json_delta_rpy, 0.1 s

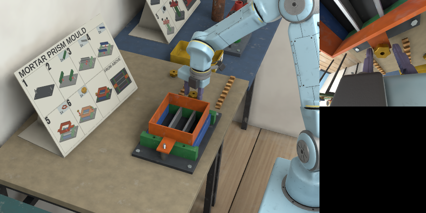R 477 -146 877, 0 0 -100, 96 -28 0, 42. Camera 102 1130 1893, 29 -72 -63, -92 -39 2

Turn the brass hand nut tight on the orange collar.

{"arm": {"position": {"x": 0.3, "y": -3.8, "z": -1.0}, "rotation": {"roll": 0.0, "pitch": -0.4, "yaw": 11.6}}}
